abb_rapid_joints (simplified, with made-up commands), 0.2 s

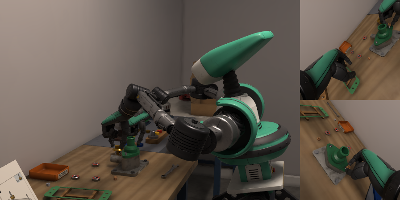R joints 113 48 -93 124 -112 69 -122, 485 -51 97, -1 0 -100, 92 40 -1, 0, tips 15 37 124, 16 60 125, 6 44 65, -10 41 58, -21 40 53. L joints 141 82 -107 132 87 -69 33, 454 225 167, 1 0 -100, -94 34 -1, 15, tips 15 -26 125, 15 -68 126, 6 -43 74, -10 -40 66, -22 -39 60. Torso joints 163. Base. Camera -102 1554 575, 31 -94 -17, -95 -31 1
T_ROB_R: MoveAbsJ [113.1,48.0,-92.6,124.1,-112.0,68.6,-121.7], v10, fine, tool0;
T_ROB_R: g_MoveTo 0.3;
T_ROB_R: Set_thumb [15.5,36.6,123.8];
T_ROB_R: Set_index [15.7,59.7,124.8];
T_ROB_R: Set_middle [6.4,44.3,65.0];
T_ROB_R: Set_ring [-9.7,40.7,57.9];
T_ROB_R: Set_little [-21.2,39.9,52.6];
T_ROB_L: MoveAbsJ [140.5,81.7,-106.8,132.1,87.3,-69.5,33.2], v10, fine, tool0;
T_ROB_L: g_MoveTo 14.7;
T_ROB_L: Set_thumb [14.7,-26.0,124.7];
T_ROB_L: Set_index [15.3,-68.0,125.7];
T_ROB_L: Set_middle [6.3,-43.4,73.8];
T_ROB_L: Set_ring [-10.1,-39.9,65.9];
T_ROB_L: Set_little [-21.6,-38.7,59.5];
Set_torso [163.2];
Set_base [0.0,0.0,0.0];

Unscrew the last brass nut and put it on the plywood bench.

T_ROB_R: MoveAbsJ [112.9,48.4,-92.6,124.3,-112.1,67.9,-122.5], v10, fine, tool0;
T_ROB_R: g_MoveTo 0.0;
T_ROB_R: Set_thumb [16.5,46.6,120.3];
T_ROB_R: Set_index [17.6,50.0,121.2];
T_ROB_R: Set_middle [6.4,45.2,62.4];
T_ROB_R: Set_ring [-9.8,41.3,56.7];
T_ROB_R: Set_little [-21.2,40.9,51.9];
T_ROB_L: g_MoveTo 14.5;
T_ROB_L: Set_thumb [14.9,-26.3,124.2];
T_ROB_L: Set_index [14.8,-68.5,125.6];
T_ROB_L: Set_middle [6.2,-43.5,73.3];
T_ROB_L: Set_ring [-10.2,-39.9,65.9];
T_ROB_L: Set_little [-20.9,-38.6,58.7];
Set_base [0.1,0.0,0.0];
